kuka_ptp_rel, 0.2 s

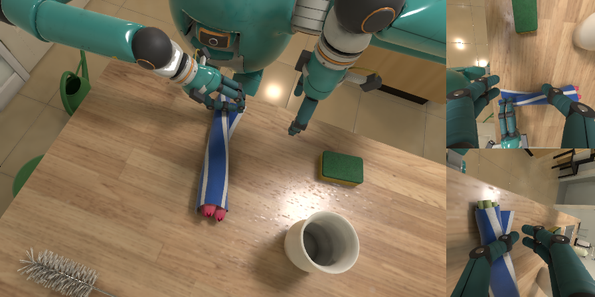R joints 118 45 -71 116 110 -46 -17, 334 148 51, -25 68 -69, -23 65 73, 4, tips 0 -11 145, 12 10 147, -12 10 146. L joints 151 96 -84 120 -54 107 64, 363 277 172, 1 1 -100, 100 6 1, 69, tips 0 44 145, 12 -42 147, -12 -43 146. Torso joints 370. Base. Camera 688 223 614, -39 -9 -92, -40 91 8

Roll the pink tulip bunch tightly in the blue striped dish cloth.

R: PTP_REL {A1 -1.31, A2 -2.61, A3 0.35, A4 -1.27, A5 -0.50, A6 1.31, A7 -1.64}
R: GRIP(4.1)
L: GRIP(69.9)
